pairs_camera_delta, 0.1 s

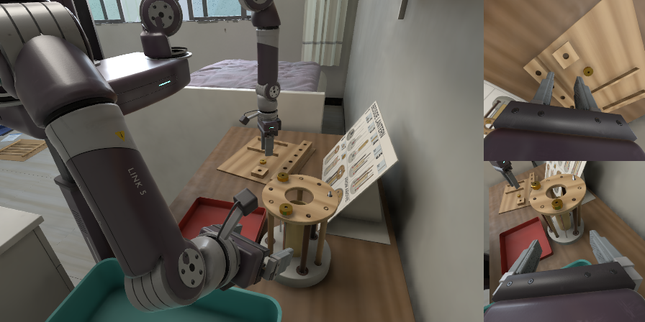R 31 146 477, 49 12 86, 82 27 -50, 94. L 93 -43 1004, 3 86 51, -20 -49 85, 41. Base. Camera 598, -4 -86 -52

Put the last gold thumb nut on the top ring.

R: position x=+0 y=+0 z=+0 | L: position x=-3 y=+0 z=+50 rotation rx=-0.4 ry=-17.9 rz=-11.0 | base forward=+0 left=+0 turn_left=+0.0
